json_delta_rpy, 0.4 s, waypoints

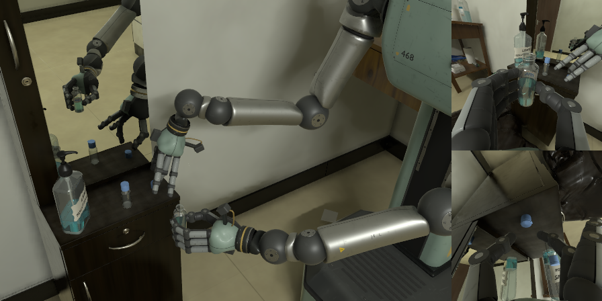R 634 -408 55, 41 -13 -90, 30 95 1, 35, tips 0 -28 145, 23 99 133, 0 25 147, -23 103 129. L 687 -159 92, 58 -81 -9, -81 -58 -3, 24, tips 0 22 144, 23 -20 146, 0 -20 146, -23 -20 146. Camera 1048 550 896, -45 -67 -59, -84 54 3

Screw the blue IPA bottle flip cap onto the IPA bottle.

{"right": {"position": {"x": 5.6, "y": 1.3, "z": -32.8}, "rotation": {"roll": -0.4, "pitch": 0.1, "yaw": 0.5}, "thumb": {"thumb_x": 0.0, "thumb_y": 0.2, "thumb_z": 0.0}, "index": {"index_x": 0.0, "index_y": 4.6, "index_z": -4.5}, "middle": {"middle_x": 0.0, "middle_y": 0.4, "middle_z": 0.1}, "ring": {"ring_x": 0.0, "ring_y": 0.4, "ring_z": -0.5}}, "left": {"position": {"x": 0.1, "y": -0.1, "z": 0.1}, "grip": 0.08, "thumb": {"thumb_x": 0.0, "thumb_y": -23.0, "thumb_z": -9.6}, "index": {"index_x": 0.0, "index_y": 12.4, "index_z": -3.9}, "middle": {"middle_x": 0.0, "middle_y": 13.4, "middle_z": -4.0}, "ring": {"ring_x": 0.0, "ring_y": 13.8, "ring_z": -4.8}}}
